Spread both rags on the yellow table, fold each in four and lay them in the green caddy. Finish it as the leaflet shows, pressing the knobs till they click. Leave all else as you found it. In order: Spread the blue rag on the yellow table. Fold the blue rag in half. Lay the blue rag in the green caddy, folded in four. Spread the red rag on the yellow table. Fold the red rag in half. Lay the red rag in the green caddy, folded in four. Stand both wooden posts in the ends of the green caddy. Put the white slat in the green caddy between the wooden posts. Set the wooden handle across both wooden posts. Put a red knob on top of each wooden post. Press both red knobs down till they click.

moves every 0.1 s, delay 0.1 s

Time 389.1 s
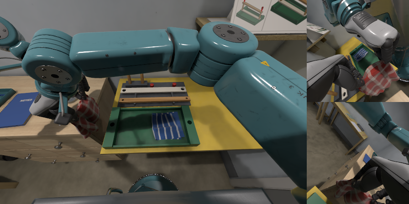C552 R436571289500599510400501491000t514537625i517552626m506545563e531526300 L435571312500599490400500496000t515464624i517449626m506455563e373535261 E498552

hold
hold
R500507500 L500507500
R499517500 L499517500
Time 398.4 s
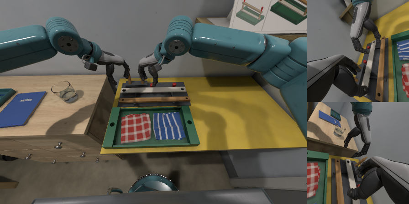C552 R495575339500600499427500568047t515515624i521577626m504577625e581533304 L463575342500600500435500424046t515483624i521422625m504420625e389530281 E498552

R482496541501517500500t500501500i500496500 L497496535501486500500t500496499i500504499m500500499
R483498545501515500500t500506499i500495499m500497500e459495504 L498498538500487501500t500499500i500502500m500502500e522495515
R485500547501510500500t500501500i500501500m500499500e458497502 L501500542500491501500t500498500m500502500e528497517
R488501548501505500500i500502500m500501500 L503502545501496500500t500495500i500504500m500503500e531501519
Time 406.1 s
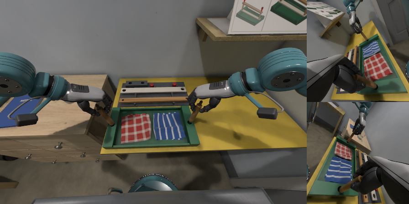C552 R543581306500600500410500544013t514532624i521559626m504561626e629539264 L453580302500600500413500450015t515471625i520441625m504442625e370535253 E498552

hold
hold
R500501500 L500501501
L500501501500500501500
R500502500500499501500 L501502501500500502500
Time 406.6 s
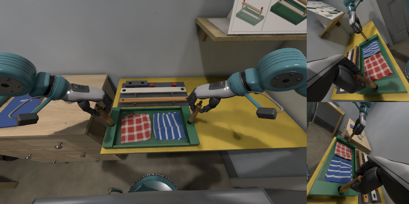C552 R543581306500600500410500544013t514532624i521559626m504561626e629539264 L453581302500600500413500450015t515471625i520441625m504442625e370536254 E498552

R500502500500499502500 L502502501500500503500
R500504499500500502500 L502503501499500503500
R500505499500500502500 L501505501
R500506499 L500506501
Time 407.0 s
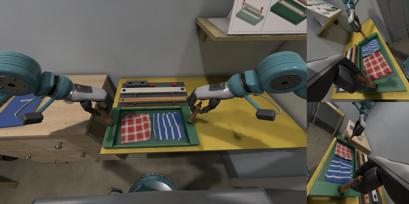C552 R542582305497600500410498544013t514532624i521559626m504561626e629539263 L453582303496600499413496450015t515471625i520441625m504442625e371535256 E498552

R500505500 L500506500
R500504500 L500504500
R500503500 L500502500e500497500
Re500498500 L500502500
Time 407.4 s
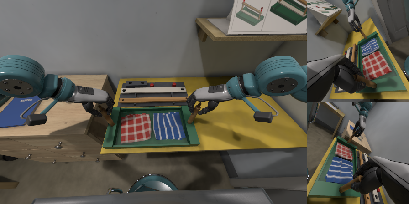C552 R542584305497600500410497544013t514532624i521559626m504561626e630540263 L453584303496600499413496450014t515471625i520441625m504442625e371536257 E498552

hold
hold
hold
R501502500500500501500t500501500i500501500m500498499 L500502500500501499500t500498500i500499500m500499500
R501503500501498502500t500499500i500499500m500499500 L499503499501502497500t500499500i500499500m500500501
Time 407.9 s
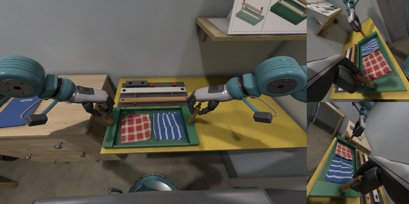C552 R542584305496600500410497544013t514532624i521559626m504561626e630539263 L453584303496600499413496450014t515471625i520441625m504442625e371535257 E498552

R501504500501496504500i500501500m500501500 L498503499502503495500t500501500m500499500
R501505500502495507500t500499500i500502500m500502500 L498503499503505493500t500502500i500499500m500499500
R502505500503494508500t500498500i500503500m500503500 L498504498503506491500t500503500i500498500m500498499
R502505500503494508500t500497500i500503500m500503500 L498505498503507490500t500503500i500497500m500497500
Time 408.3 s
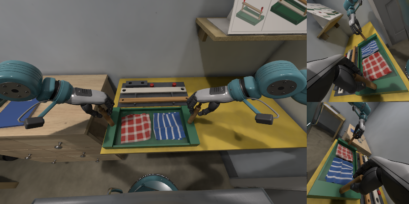C552 R542585305490600502408490539016t514530625i521560626m504562626e631540259 L453585303503600502411503455017t514472625i520440625m504441625e370537252 E498552

R501504500503494508500t500492500i500510500m500508500 L498505499503507490500t500507500i500491500m500488500
R501505500503494508500t500488500i500514500m500512500 L498505500503506491500t501511499i500486500m500483500
R501505501503494508500t501484500i500517500m500516500 L499505500503506491500t501515499i500482500m500481500
R500505501503494508500t501483500i500517500m500517500 L500505500503506491500t501517500i501482500m500483500
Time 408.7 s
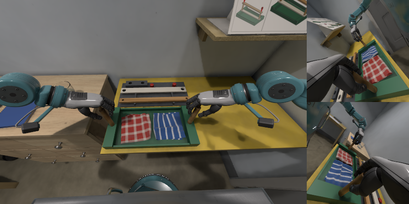C552 R543587305478597505407478530032t514523625i521570626m504571626e633541255 L453587302517598505409518464034t515479625i520431625m504430625e368539246 E498552

R500505501503493508500t501487499i500513499m500513499 L500505500503507490500t500512500i501487500m500488500
R500506500503493508500 L499506501504507490500t500506500
R500506501503494508500t500497500 L500506502504506491500i500497500
R499506501502494507500 L500506501503505492500
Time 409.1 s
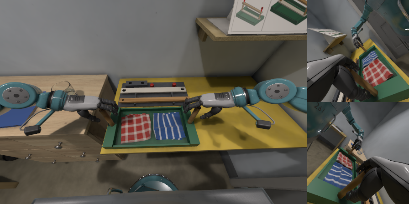C552 R542589306468594506408467521064t515507624i521586626m504587625e633543253 L453589302530595507409531473066t515495625i521414625m504413625e367541244 E498552

R499508501502496505500 L500509500502504494500
R500511501501497503500 L500512500502503496500
R500512500 L501512500
R500513499 L501513499
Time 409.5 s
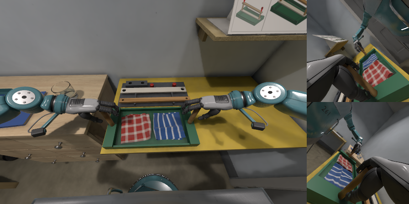C552 R542592306458591506410458513068t515505625i521588625m504589625e633545254 L454592303541591509411542481069t515495624i521412625m504412625e367544244 E498552

R499515499 L500515500
R499516499m500500501 L500516500
R500517500i499500501 L500518500
R500518500m500499501 L500519500
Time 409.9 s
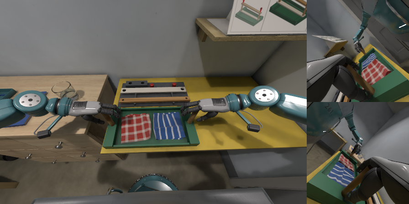C552 R541596306458590506410457513068t515505625i522588625m504589625e632547255 L454595303542590510412543481069t515495624i521412625m504412625e368545245 E498552

R500518500m500499500 L500518500
R500517500 L500517500
R500514500 L500515500
R500513500 L500513500
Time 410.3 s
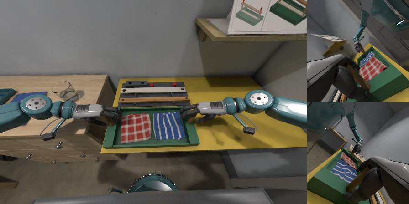C552 R541601306458590506411457513068t515505625i521589626m504588626e632548255 L454600303542590510412543481069t515495624i521412625m504412625e368547245 E498552

Lm501500500
Ri499499499 L500513500
Li499500500
hold
Rt500501500i500497500 Lt500497500i500503500
R500508500t500504500i500494501 L500509500t500495500i500505500
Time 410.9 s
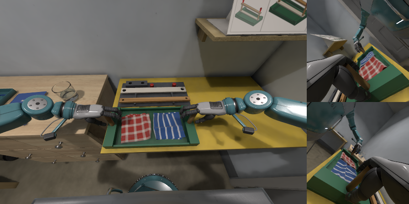C552 R541601307458590506411457513068t515505625i521588625m504588626e632549256 L454601303542590510412543481069t515495624i521412625m505412625e368547246 E498552

R500502500 L500502500m499500500
R499485500i500495500 L500486500t500495500i500505500
R499466501500501498500t500503500 L500467501499500502500t499500500i500501500
R500453501499503493500t500503500 L500453501497498507500t500496500i500502500m500502500
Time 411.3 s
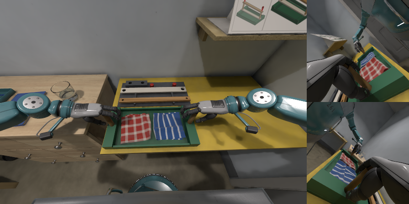C552 R541598306458591505410458513061t515509625i521582626m504588626e632547254 L454598302541591509411542481062t515491624i521416625m504412625e368546244 E498552

R499451501496505488500t500499500e500480506 L501451501496495512500t500492500i500505500m500504500e500479504
R498452504495506485500t500503500i500498500m500498500 L502452503495493514500t500499500i500502500m500502500e503478512
R498456506495508485500t500501500i500501500 L503456506494492514500t500500499m500505500
R496471512495512490500t500503500i500501500m500495500 L508471513494488510500t500502500m500505500
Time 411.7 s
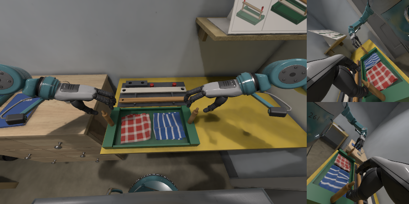C552 R542576307476597504405476521057t515511625i521580625m504587626e632540256 L454576303524597506407525472054t515486624i521420625m504414625e368538246 E498552

R493487520495516496500m500495500 L514487521495484505500
R491497525495517499500t500499500m500499500 L517497525496483501500
R490500525496518500500t500504500i500497500m500499500 L518501526496482499500
R490502525497518500500t500500499i501500500m500498500 L518502526496482499500
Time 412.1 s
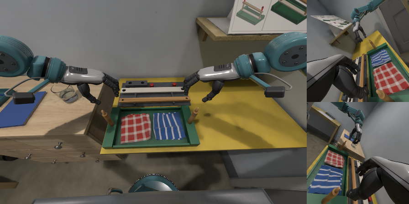C552 R540570314483599501410484540055t515512625i521581625m504583626e629537265 L458570311516599503413516454053t515487624i521420625m504419625e372533256 E498552

R491502525497518500500t500503500i500498500 L518501526496482499500
R491502525496518500500t500499500i500501500 L518502526496482500500
R491502525496518501500e488496518 L517502526497481500500
R490504526497518500500e485495520 L518503527497481499500
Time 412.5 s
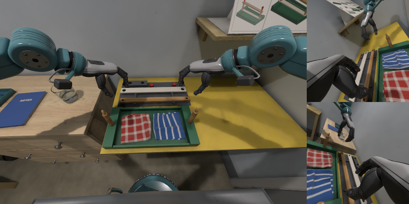C552 R535571326484599500426488566052t515514625i521580625m504581626e624536273 L467571323516599501430512429053t515487624i521420625m504419625e378531268 E498552

R490507527497518500500i500501500e483497521 L519507528497482499500
R489514529496518500500 L521515530496482500500
R489522531496518500500 L522522532496482500500
R489528531497517500500 L523528533497483499500e532507528
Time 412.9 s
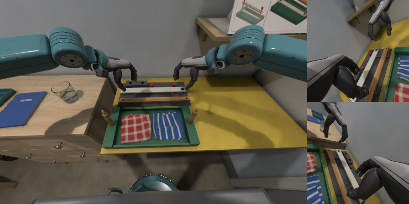C552 R530575338484599499446492584053t515513625i521581625m504581626e617535282 L475575336516599500452508413053t515487624i521419625m504419625e388530280 E498552

R489531531498515500500 L522532532498484499500
R489534531498515500500 L522533532498485500500
R489534531497515500500 L522534532497485500500
R489534531497515500500 L521535532497485500500
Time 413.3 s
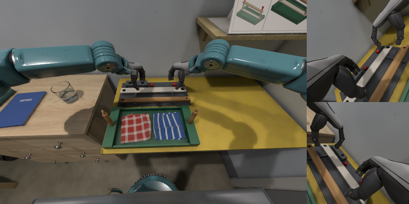C552 R526588351484599498467496594053t515513625i521581625m504581626e607540291 L485588350517599500473504404053t515487624i521419625m504419625e403534291 E498552

R489532529498514500500e472513516 L520533530497486500500
R492525522498511500500e478509511 L516525523498489500500
R495516514499507500500 L511517515499492500500
R498508507 L505509507
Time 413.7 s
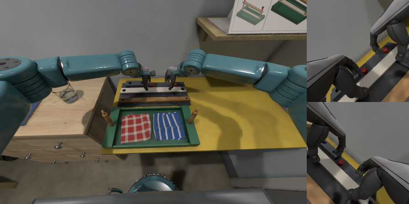C552 R522600362483599497484500599053t515513625i521581625m504581626e595546298 L492600361517599498491500400053t515487624i521419625m504419625e419541298 E498552

hold
hold
hold
R500508500 L499508500
R500515501 L499515501
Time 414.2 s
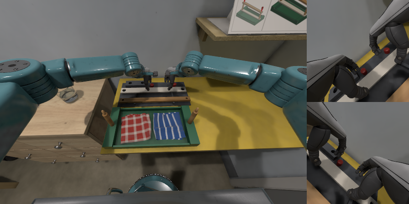C552 R521601363483599498486500599053t515513625i521581625m504581626e594547299 L493601362517599499493500400053t515487624i521419625m504419625e422543299 E498552

R499521501 L500521502
R499522501 L500522501
R500518500 L500518500e502507499
R500511500 L498512500
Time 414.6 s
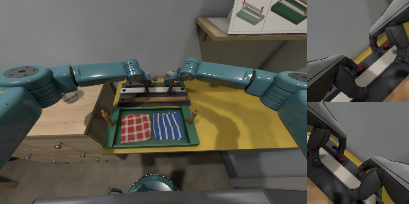C552 R521609364483599497485500599053t515513625i521581625m504581626e592551299 L493609363517599499493500400052t515487624i521419625m504421625e423547299 E498552

L498506501m500498500
L499503500
Lm499499500
hold
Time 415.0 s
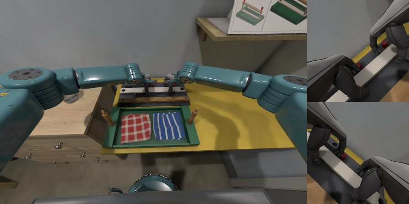C552 R521612364483599498485500599053t515513625i521581625m504581626e592553298 L493612363517599499493500400053t515487624i521419625m505419625e423548299 E498552

Rt500503500i500497500m500497500 Lt500497500i500503500m499502500
Rt500505500i500495500m500494500 Lt500495500i500505500m500505500
Ri500495500 Li500505500
Rt500504500i500495500m500494500 Lt500496500i500505500m500505500
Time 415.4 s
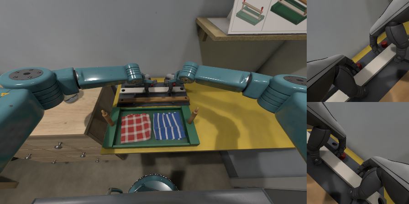C552 R521612364483599498485500599048t516515625i521578625m504579626e592553298 L493612363517599499493500400049t515485625i521422625m504420625e423548299 E498552

Rt500504500i500495500m500494500 Lt500496500i500505500m500505500
Rt500504500i500495500m500494500 Lt500496500i500505500m500505500
Rt499504500i500498500m500494500 Lt500496500i500505500m500505500
Rt500501500m500499500 Lt500501500i500500499m500505500
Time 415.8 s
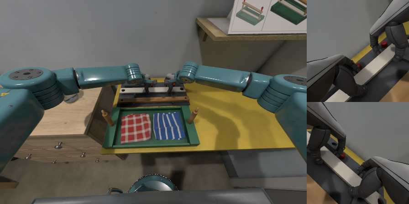C552 R521612364483599498485500599038t516519625i521573626m504571626e592552298 L493612363517599499493500400040t515481625i521427626m504426625e423548299 E498552

Rt500511498i500493499m500497499 Lm500505500
Rt501521495i499487497m500494497 Lm500505500
Rt502528492i499483495m500491496 Lt500492499i500503500m500501500
Rt502526492 Lt501483497i500508499m500502499
